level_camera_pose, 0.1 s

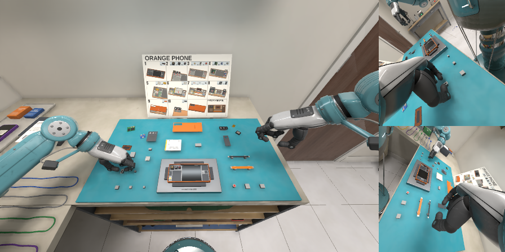R 246 315 233, 0 100 0, -91 0 42, 13, tips 17 27 106, 17 67 108, 6 43 74. L -239 447 211, 0 100 -9, -100 0 -1, 7, tips 17 -31 106, 18 -63 108, 7 -43 74. Base. Head 0 46. Camera 466, 0 72 70, 100 0 0
R562579308500600500409500542013t500500500i500500500m500500500 L440612303500600491400500499007t500500500i500500500m500500500 B500500500 E500500

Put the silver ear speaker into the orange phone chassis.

Ri499500500 L440613303500600491400500499007t501500500
